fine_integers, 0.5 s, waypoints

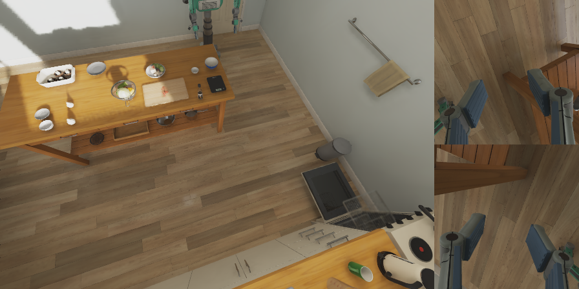R 463 -271 862, 45 3 -89, -89 -7 -45, 46. L 464 270 861, 45 -4 -89, 89 -7 45, 46. Base. Camera 2457 -652 2128, -34 14 -93, 29 96 4
46312,-27129,86158,-20313,18763,-4504,4648,46383,26966,86090,20262,18757,4444,4565,0,0,0

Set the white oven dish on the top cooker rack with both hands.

46297,-27038,86195,-20319,18756,-4513,4645,46361,27065,86066,20252,18765,4439,4566,63,-10442,-19
